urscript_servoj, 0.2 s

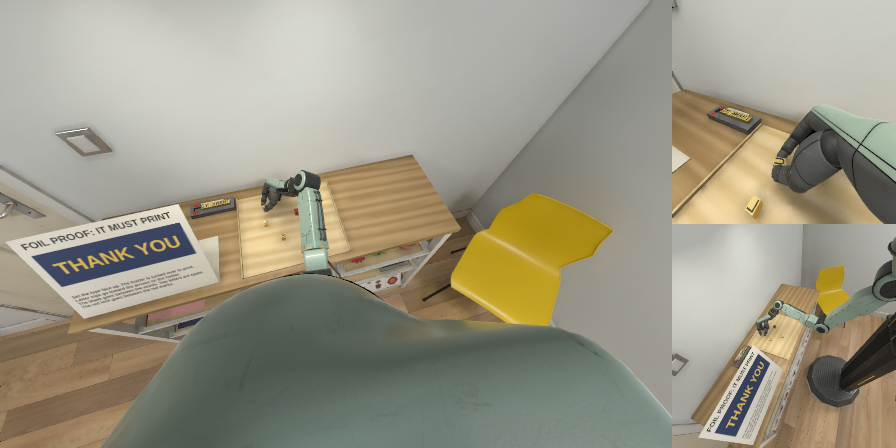R joints 12 23 80 41 -76 -6, 704 51 48, -8 59 -80, 99 11 -2, 2, tips 19 39 148, 22 67 150, 8 52 85, -13 49 75. Torso joints 686. Base. Camera 94 -24 791, 49 -18 -85, -35 -94 0
servoj([0.2135, 0.3994, 1.4037, 0.7192, -1.3217, -0.1014])
rq_move(250)
set_thumb([0.019, 0.039, 0.148])
set_index([0.022, 0.067, 0.150])
set_middle([0.008, 0.052, 0.085])
set_ring([-0.013, 0.049, 0.075])
set_torso([0.686])
set_base([0.000, 0.000, 0.0000])

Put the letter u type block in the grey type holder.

servoj([0.2159, 0.3363, 1.5327, 0.6948, -1.3376, -0.0190])
rq_move(255)
set_thumb([0.020, 0.046, 0.147])
set_index([0.023, 0.061, 0.148])
set_middle([0.008, 0.052, 0.081])
set_ring([-0.013, 0.049, 0.072])
set_base([0.000, 0.000, -0.0004])
